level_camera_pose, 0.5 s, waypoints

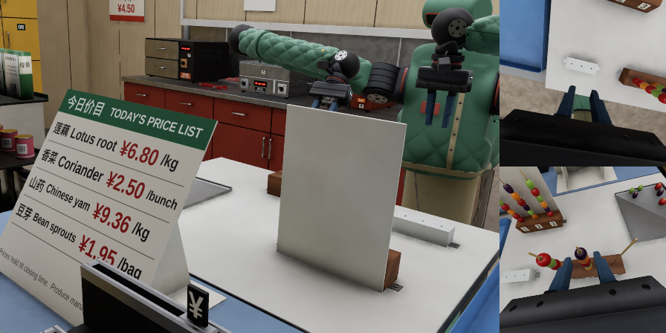R 205 241 1327, -40 71 -58, -82 0 57, 40. L 447 187 1101, 0 100 0, -78 0 63, 28. Base. Camera 476, 1 28 96, 100 -5 0
R551560582460571442418500557040 L612547525500600500422500563028 B500500500

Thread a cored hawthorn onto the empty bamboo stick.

R537547590444571456438500579040
